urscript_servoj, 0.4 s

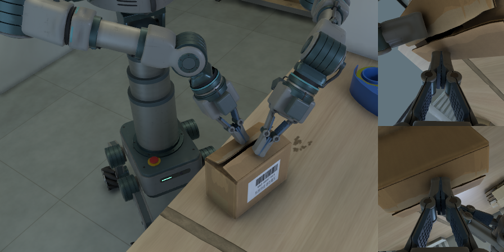R joints 115 20 -115 91 -79 45 -117, 583 20 144, 27 38 -89, -14 93 35, 0. L joints 88 28 -79 73 107 -63 13, 636 37 147, 10 -64 -77, 44 72 -54, 0. Torso joints 263. Camera 1141 -311 753, -70 27 -67, 41 91 -6
servoj([2.0111, 0.3502, -2.0120, 1.5952, -1.3784, 0.7802, -2.0424]) # right
rq_move(255) # right
servoj([1.5417, 0.4952, -1.3796, 1.2677, 1.8666, -1.1051, 0.2316]) # left
rq_move(255) # left
set_torso([0.263])

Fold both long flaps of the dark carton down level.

servoj([1.9916, 0.3379, -2.0092, 1.5617, -1.3759, 0.7787, -2.0629]) # right
rq_move(254) # right
servoj([1.5285, 0.4963, -1.3805, 1.2715, 1.8621, -1.0977, 0.2277]) # left
rq_move(254) # left
